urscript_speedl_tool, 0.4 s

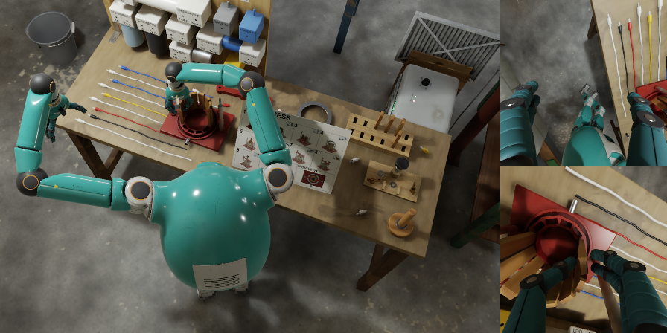R -243 1628 1051, -3 100 -2, -99 -3 -11, 20, tips 0 -19 146, 12 18 147, -12 18 147. L -609 1456 872, 0 100 1, 66 -1 75, 126, tips 0 75 145, 12 -74 147, -12 -74 147. Base. Camera 1771, 2 90 44, 100 -3 0

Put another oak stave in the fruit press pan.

speedl(in_tool([0.000, 0.001, -0.027, 0.00, 0.00, 0.00]), a=5) # right
rq_move(211) # right
set_thumb([0.000, 0.000, 0.000]) # right
set_index([0.000, 0.000, 0.000]) # right
set_middle([0.000, 0.000, 0.000]) # right
speedl(in_tool([0.000, 0.000, 0.000, 0.00, 0.00, 0.00]), a=5) # left
rq_move(0) # left
set_thumb([0.000, 0.000, 0.000]) # left
set_index([0.000, 0.000, 0.000]) # left
set_middle([0.000, 0.000, 0.000]) # left
set_base([0.000, 0.000, 0.000])
